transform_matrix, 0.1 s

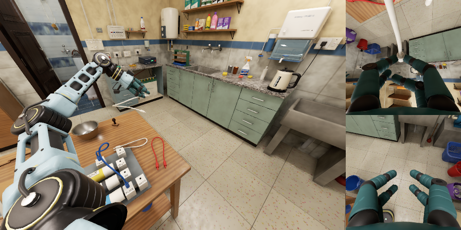R 538 -378 312, 67 -1 -74, -1 -100 1, 26, tips 18 -21 131, 19 21 131, -19 21 131, -19 -20 131. L 493 519 321, 58 -46 -67, 62 78 1, 7, tips 19 6 131, 19 -17 131, -19 -35 132, -19 -16 115. Base. Head 37 34. Camera 123 54 567, 66 50 -57, 60 -80 0
right matrix: 0.743 -0.008 0.669 0.538 -0.003 -1.000 -0.009 -0.378 0.669 0.005 -0.743 0.312; gripper: 0.026; thumb: 0.018 -0.021 0.131; index: 0.019 0.021 0.131; middle: -0.019 0.021 0.131; ring: -0.019 -0.020 0.131
left matrix: -0.522 0.624 0.581 0.493 0.425 0.781 -0.457 0.519 -0.739 0.009 -0.674 0.321; gripper: 0.007; thumb: 0.019 0.006 0.131; index: 0.019 -0.017 0.131; middle: -0.019 -0.035 0.132; ring: -0.019 -0.016 0.115
base: 0.000 0.000 0.000
head: 0.644 0.601

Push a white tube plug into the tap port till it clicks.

right matrix: 0.744 -0.008 0.668 0.538 -0.003 -1.000 -0.008 -0.378 0.668 0.004 -0.744 0.312; middle: -0.019 0.020 0.131; ring: -0.019 -0.021 0.131
left matrix: -0.519 0.624 0.583 0.508 0.425 0.781 -0.458 0.496 -0.742 0.010 -0.671 0.353; gripper: 0.000; thumb: 0.019 -0.018 0.117; index: 0.019 0.023 0.104
head: 0.642 0.602
